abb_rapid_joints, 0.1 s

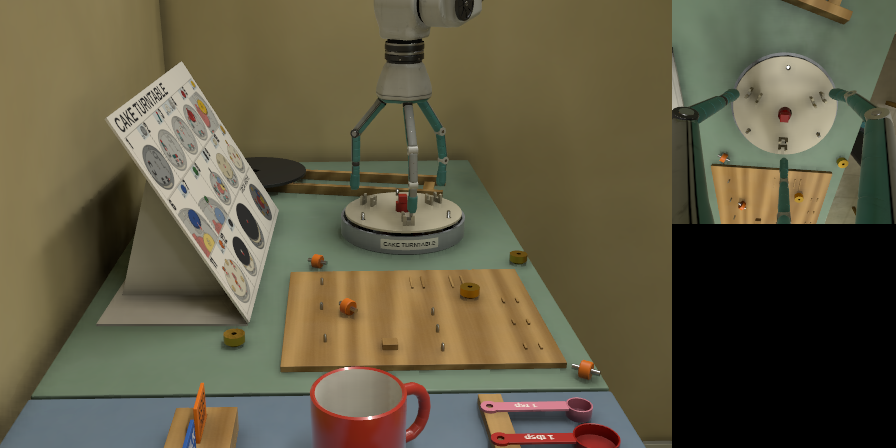R joints 100 97 -114 126 80 -78 -104, 358 -506 74, 0 1 -100, -68 73 1, 151, tips 0 -81 199, 71 41 200, -71 41 200. Torso joints 414. Base. Camera 910 558 459, -36 -87 -35, -92 38 -1
MoveAbsJ [99.8,97.2,-114.5,125.5,80.0,-78.1,-103.6], vmax, fine, tool0;
g_MoveTo 150.9;
Set_thumb [0.0,-81.3,199.5];
Set_index [71.2,41.2,200.0];
Set_middle [-71.0,40.9,199.8];
Set_torso [413.8];
Set_base [0.0,0.0,0.0];

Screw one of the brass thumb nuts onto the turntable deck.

MoveAbsJ [101.5,98.0,-110.9,126.6,82.7,-82.6,-103.9], vmax, fine, tool0;
g_MoveTo 130.0;
Set_thumb [0.0,-68.9,199.5];
Set_index [61.8,36.0,199.9];
Set_middle [-60.8,34.8,199.8];
Set_base [0.1,-0.1,0.0];
